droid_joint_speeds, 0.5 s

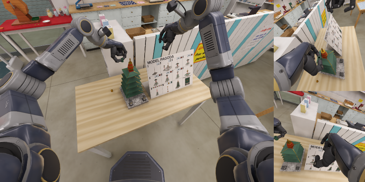R joints 22 81 -37 70 57 -92 28, 629 -120 405, -5 33 -94, 99 14 0, 30, tips 16 16 107, 16 79 107, 7 43 74, -10 40 66, -21 39 60. L joints 34 87 -68 68 96 -72 6, 599 92 333, -19 -28 -94, -83 55 1, 3, tips 18 -33 106, 19 -57 108, 7 -45 63, -10 -43 56, -22 -42 51. Torso joints 565. Base. Camera 110 1 679, 61 1 -79, 1 -100 0

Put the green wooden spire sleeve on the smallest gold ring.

[0.00, 0.00, 0.00, 0.00, 0.00, 0.00, 0.00, 0.69, 0.000, 0.000, 0.000, 0.000, 0.000, 0.000, 0.000, 0.000, 0.000, 0.000, 0.000, 0.000, 0.000, 0.000, 0.000, -0.32, 0.11, 0.02, -0.36, 0.04, -0.03, -0.11, 1.00, 0.000, 0.000, 0.000, 0.000, 0.000, 0.000, 0.000, 0.000, 0.000, 0.000, 0.000, 0.000, 0.000, 0.000, 0.000, 0.000, 0.000, 0.000, 0.000]
